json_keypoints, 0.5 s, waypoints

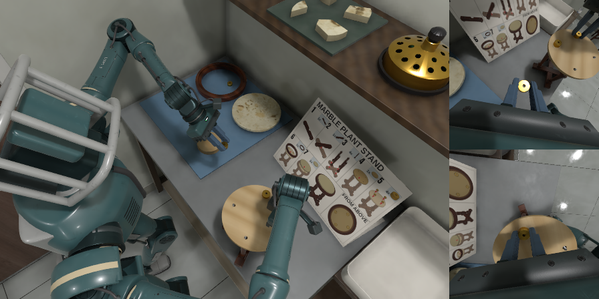R 497 -172 228, 0 -1 -100, -79 -61 1, 22. L 423 111 268, 50 -42 -76, -64 -77 0, 22. Base. Camera 257 -426 1073, 17 53 -83, 95 -31 -1
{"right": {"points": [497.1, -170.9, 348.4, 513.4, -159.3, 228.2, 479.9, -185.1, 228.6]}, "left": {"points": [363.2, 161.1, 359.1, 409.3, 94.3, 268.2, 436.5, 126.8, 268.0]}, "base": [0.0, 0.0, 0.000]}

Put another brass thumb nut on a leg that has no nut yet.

{"right": {"points": [496.4, -170.6, 384.4, 516.5, -150.9, 264.2, 476.8, -193.6, 264.7]}, "left": {"points": [366.1, 66.8, 382.6, 397.7, 14.6, 278.8, 411.2, 29.2, 277.4]}, "base": [-0.5, -0.1, 0.000]}
